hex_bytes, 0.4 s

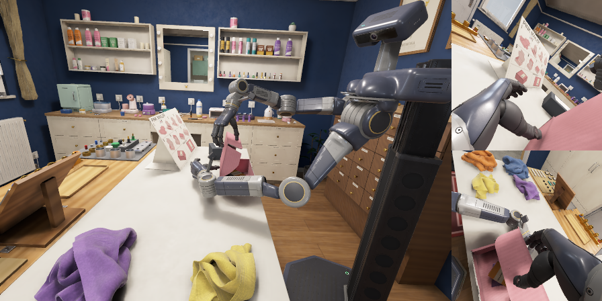R 25 244 864, 21 98 1, -74 17 -65, 74, tips 14 2 124, 21 90 125, 4 91 125, -12 92 122, -27 91 108. L -68 378 924, 37 18 91, 91 11 -40, 89, tips 15 5 124, 21 -99 125, 4 -99 125, -12 -100 122, -28 -99 105. Base. Camera 1251, 1 32 95, 100 -5 0

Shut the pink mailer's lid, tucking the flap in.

8BF71A98877F77F8024867FF80F7FD800800800800800800800800800800800800800800800800800800086800811807800800800800800800800800800800800800800800800
